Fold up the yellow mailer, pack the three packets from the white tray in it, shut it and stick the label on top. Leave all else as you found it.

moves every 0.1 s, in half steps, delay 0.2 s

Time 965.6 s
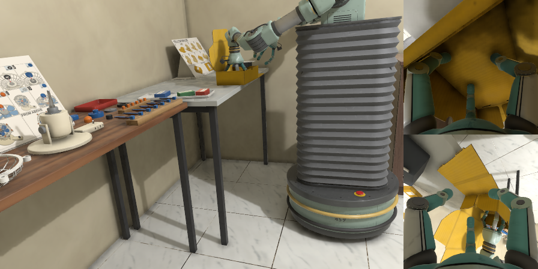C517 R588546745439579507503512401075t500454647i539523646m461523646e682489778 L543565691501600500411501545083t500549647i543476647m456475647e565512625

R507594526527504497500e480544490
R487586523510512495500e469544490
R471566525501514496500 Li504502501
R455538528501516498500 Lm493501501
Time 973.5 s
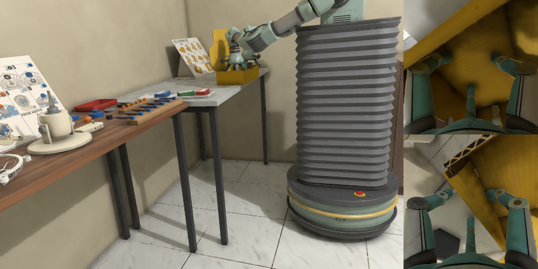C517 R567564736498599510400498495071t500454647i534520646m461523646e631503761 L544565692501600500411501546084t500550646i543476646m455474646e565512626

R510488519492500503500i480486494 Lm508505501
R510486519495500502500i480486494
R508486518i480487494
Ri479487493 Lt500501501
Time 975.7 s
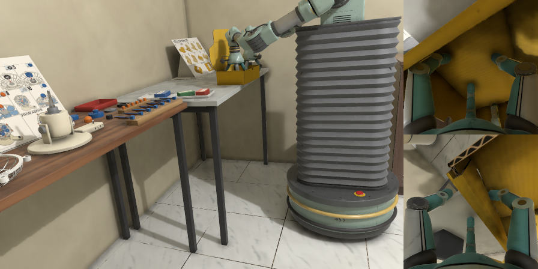C517 R569564736499599512400499497074t500454647i537522644m461523646e631504761 L544565692501600500411501546082t500551647i542475647m458477647e565512626

R498498495495500502500i484489498 Li514494501m502501501
R496496494492500505500i486490498 Li514494500
R496492494492500505500i489492498 Lt500499501m501501501
R497492497494500504500i492493498
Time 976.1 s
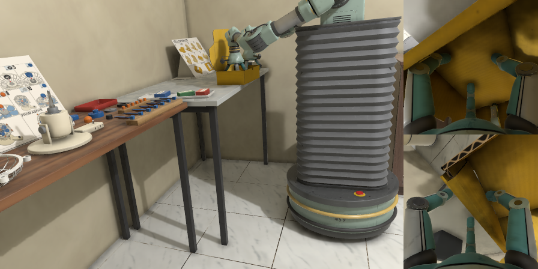C517 R568564735498600510400498497069t500454647i532519645m461523646e631504761 L544565692501600499411501546083t500551646i543475647m459476646e565512626

Ri494495499 Lm500500501
Ri496497499
Ri498498499 Lm499500501
Ri500499499 Lm498500501
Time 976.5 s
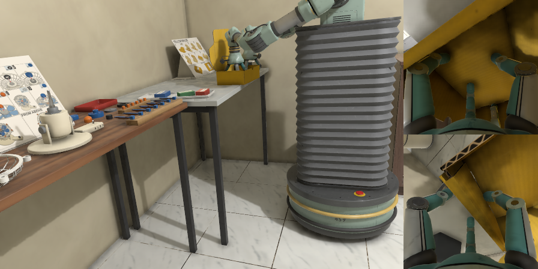C517 R567564735496600506400496497068t500454647i530517646m461523646e632505762 L544565692501600500411501546083t500550647i543474646m459476646e565512626

Ri501500500
R499496497t500494500i508504501m495503501 Lm497500501
Ri510505501m495503500
Ri510506500 Lt500500499m496499501
Ri507505500 Li514495501
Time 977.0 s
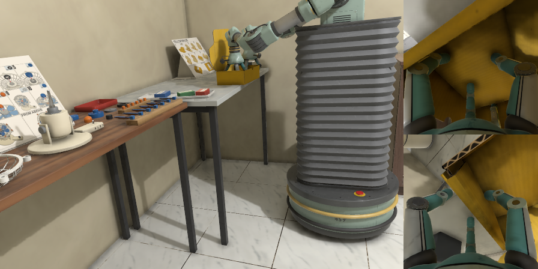C517 R567564735496600506400496497076t500451647i535520647m458524647e632504762 L544565692501600500411500546083t500550647i543474646m459476646e565512625

Lm496499501
Lm495499501
hold
Lt500500501i515495501m495498501
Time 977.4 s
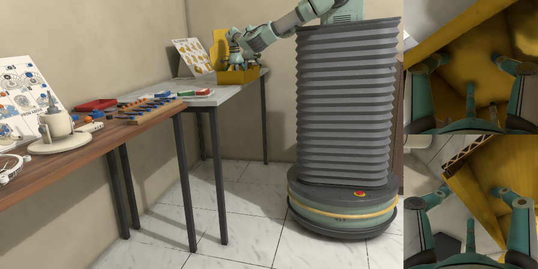C517 R567563735496600506400496497086t500448647i544525647m456526646e632504762 L543565692501600500411501545083t500550647i543474646m458476646e565512626

hold
Lm494498501
Li515496501
hold
Li516496501m493498502
Lm493497502
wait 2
R502470501496500500500t500505500i496498500m505497500 Lm492497501
R504440501492500503500
R503404503t500505500i496498500 Lm491496501
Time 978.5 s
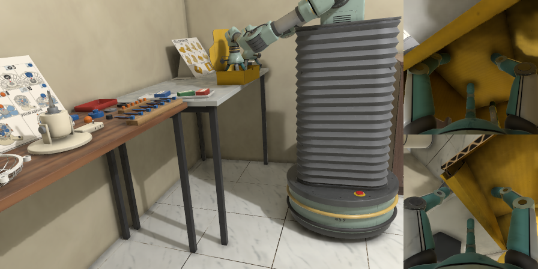C517 R567563734496600506400496497085t500449647i544525647m456525646e632504762 L543565692501600500411501545083t500550647i543474647m458476647e565512626

R501390503493502502500t500508499i490494498m510495499
R494412500476514502500t500501500i499499500m501500500
R490448498456528504500
R485482499436540506500 Li517497500m490496501
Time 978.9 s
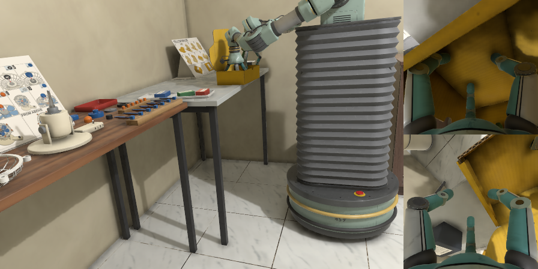C517 R567547735494600500400494499068t500457646i536521646m464521646e633494766 L543565692501600500411501545083t500550647i543474647m458476647e565512626

R484496498429546507500e550542510
R481502499424548508500
R480504497424548508500
R480504497424550508500 Lm489495500
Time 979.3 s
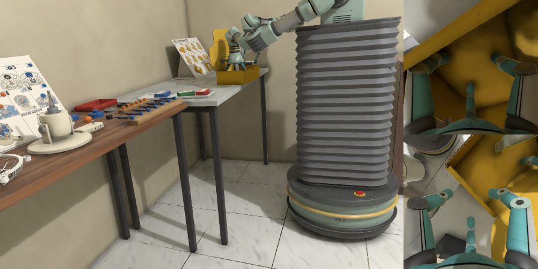C517 R565545734487593466403495525075t500454647i539522647m461523646e641499768 L543565692501600500411501545083t500550647i543474647m458476647e565512625

R482504495426548508500 Lt500500499
R485510494435542507500
R488518493448534506500 Lm490496501
R488528491466522504500
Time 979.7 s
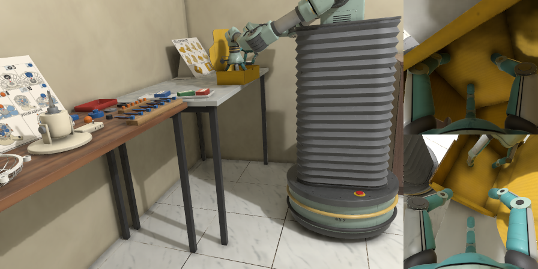C517 R561546732470571437414508550075t500454647i539522647m461523646e649507768 L543565692501600499411501545084t500550646i543474647m456475646e565512626

R493534491 Lt500500501
R495536492 Li518497500
R498534495 Lm491496501
R499530497 Li518498500
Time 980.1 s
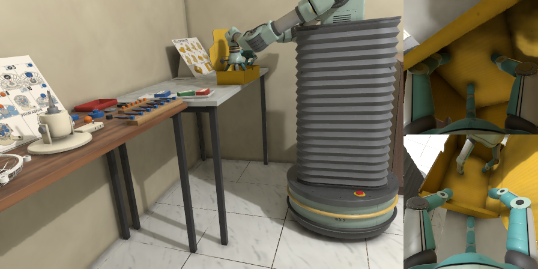C517 R560550731462561430418514556075t500454647i539522647m461523646e652513766 L543565692501600500411501545084t500550647i543474647m456475646e565512626

R502530501
R504532501
R506536502t500503500
hold
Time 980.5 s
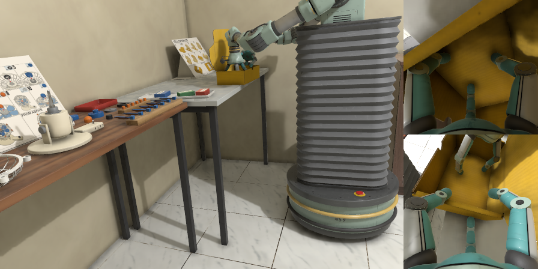C517 R559552731462560429419516557077t500452646i539522647m461523646e651515765 L544565692501600500411501545085t500550647i544475647m456475646e565512626

Rt500505500
Lt500500499m492495501
Rt500506501 Lt500499499
Rt500507501 Lm493495501
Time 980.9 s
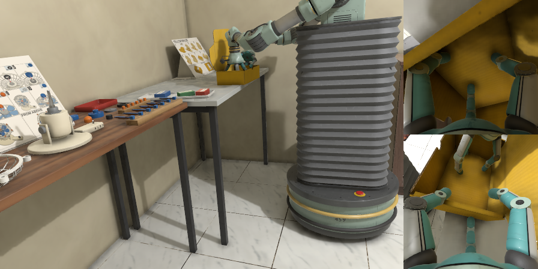C517 R559553730462559429420517557077t500451646i539522647m461523646e650515765 L544565692501600500411501545085t500550646i544475647m456475647e565512626

Li516496499
Rt500508500
Rt500508500 Lt500501501
R507520505t500509500 Lm493495501
R507506505 Lm493495501
R507486505
R507462505t500508499 Li515496500
R514444514509492516500t500507499
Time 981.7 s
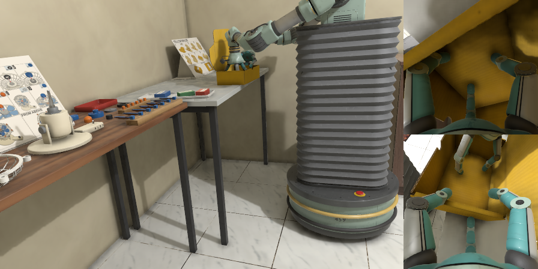C517 R559553730463560429420517557075t500454647i539522647m461523646e651514765 L544565692501600500411501545085t500550647i545475646m456475647e565512626

R532430529509486533500 Lt500501500i514497500m493496501
R552432543512478552500t500497500
R569438556516472566500t500494500
R576442565517468573500 Li513497500
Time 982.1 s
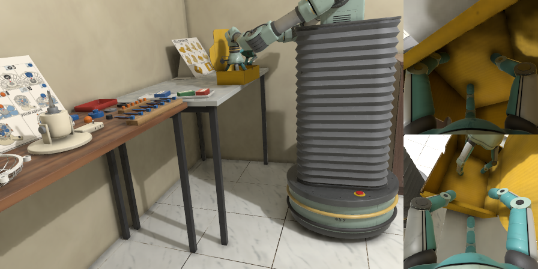C517 R562545734460559430416507554071t500461646i539522647m461523646e658511769 L543565692501600500411501545085t500549647i545474646m456474647e565512625

R579446569520468576500t500497500 Lm493497501
R551456562521470579500 Li513498500
R501474548525474580500 Li512498500m494497501
R447492531525476580500
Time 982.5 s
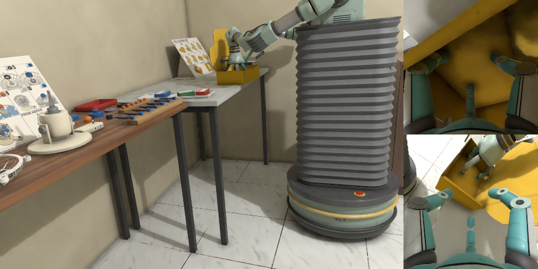C517 R574535744450548428414467538074t500455646i539522647m461523646e673511771 L543565692501600500411501545085t500550647i545474646m456474647e565512625

R409504519527480581500
R401508496523484569500 Lm494497501
R417506466518490548500 Li511498500
R443502453
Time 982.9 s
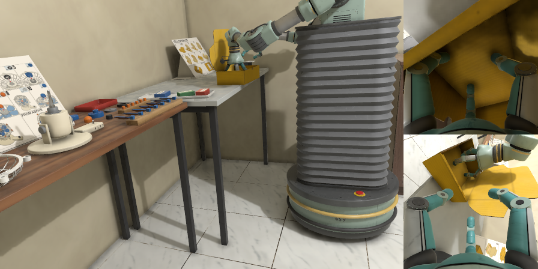C517 R566533750441533426435427520075t500455646i539522647m461523646e663521765 L543565692501600500411501545085t500550647i545475646m456474646e565512625

R469500463
Lt500501499
Li510498501
R500498496500500500500 Lt500501500m494498501
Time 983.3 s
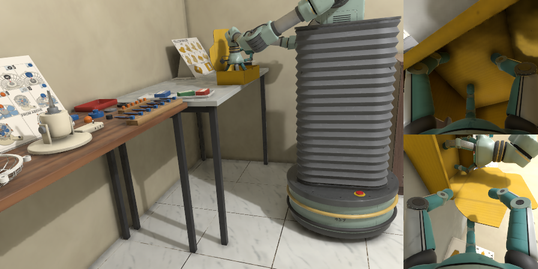C517 R557534745439528426446417513075t500455646i539522647m461523646e657524761 L543565692501600500411501545085t500550647i545475646m456474646e565512626

R500498496 Lt500500501
Li510498501
R499498497 Lt500499500i510498501
R499498497 Li509498501
Lm495498502
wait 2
R520498482500504500500 Lm496498501
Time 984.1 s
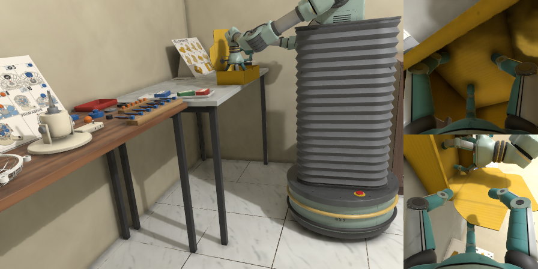C517 R557534744439528426446417514075t500455646i539522647m461523646e657524761 L543565692501600500411501545085t500550646i544475647m456475647e565512626

R540498468500510500500
R552498449500514500500 Li508499501
R547498439500516500500
R530496426500518500500
R515498420500518500500m504498500e547532477
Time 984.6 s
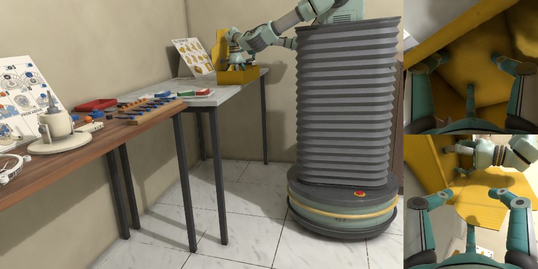C517 R562534740435528429447417516077t500455646i539522647m458524646e669528760 L543565692501600500411501545085t500550646i544475647m456474647e565512626

R497498418499518502500m506497500
R479498419499516502500m508497501 Lm497499501
R464496426500516500500m509497500
R450496436500516500500m510498500 Li507499500m497500501
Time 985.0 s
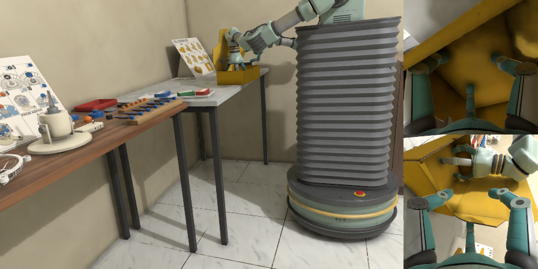C517 R565534728427528437449417522078t500455646i539522647m455524646e675533757 L543565692501600500411501545086t500550646i544475647m456474647e565512626

R438496451500516500500m510498500
R429496467500516500500
R425496484500514500500 Li507499501
R424498497500512500500m500501500 Lm498500502
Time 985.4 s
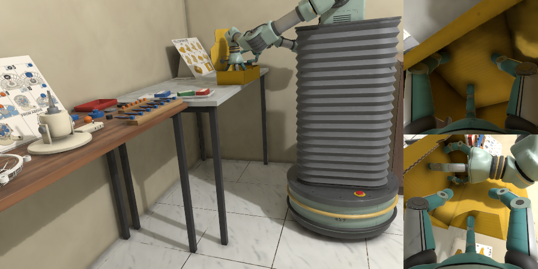C517 R557534719422528444451417527072t500455646i539522647m464521646e669536753 L544565692501600500411501545086t500550646i544475646m456474646e565512626

R444498502500508500500m498502500 Li506499501
R465500502m496502500
Rm495503500
R494498500m495503500 Lm498501501
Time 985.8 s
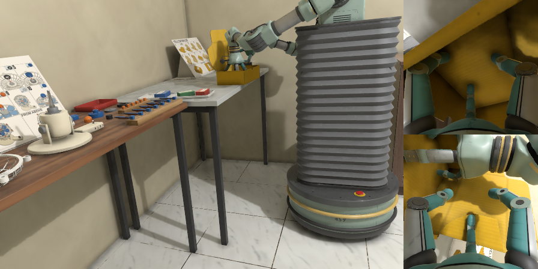C517 R546533718418528449453417530071t500455646i539522647m466521646e661537750 L544565692501600500411501545085t500550646i544475647m456474647e565512626

Rm494503500
R503498499
R528498500500496500500m494503501e522502504 Li505499500
R557500502500490500500m494503501
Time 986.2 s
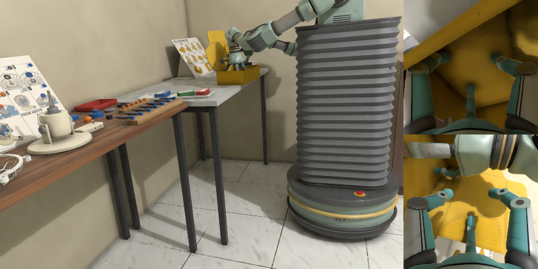C517 R545533719418528450453417530073t500455646i539522647m463522646e660537750 L544565692501600500411501545085t500550646i544475647m456475647e565512626

R582500510500484500500 Li505499501
R591502520500482500500 Lm499501502
R587500546500480500500 Li504499501
R576500563500478500500m498500500 Lt500500501
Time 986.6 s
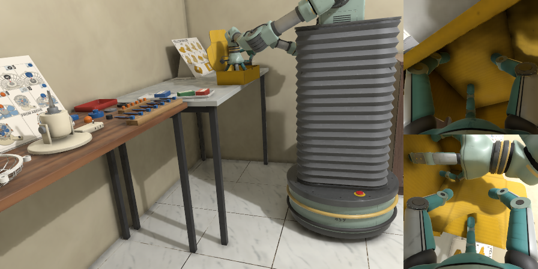C517 R554534720421528446452417528076t500455646i539522647m459524647e670536754 L544565692501600500411501545085t500550646i545475646m456474646e565512626

R551496556m501499499 Lm499501501
R526496533m502498499
R507496509500496500500m503499500 Li503499501
R500498500 Lt500501500m499502501
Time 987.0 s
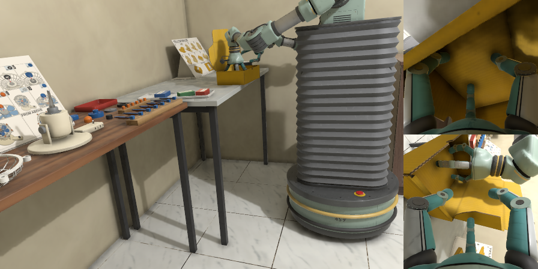C517 R566534728427527438449417523077t500455646i539522647m458524647e677531758 L544565692501600500411501545085t500550647i545475647m456474647e565512625

Li503500501
Lt500501499
Lm500502501
R510500502 L502520490
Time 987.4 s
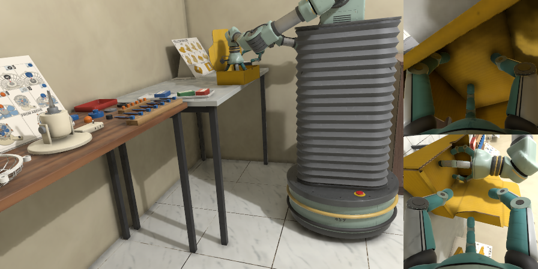C517 R566534729427527437449417522075t500455646i539522647m460523647e677531759 L544565692501600500411501546085t500550647i544475647m456475647e565512626

R530500511 L503508493i502500501
R554500521511496500500 L505492498
R570500529527492497500 L508476501
R579500530546486496500e556442534 L509444504501504503500t500499501i499500500m502501500
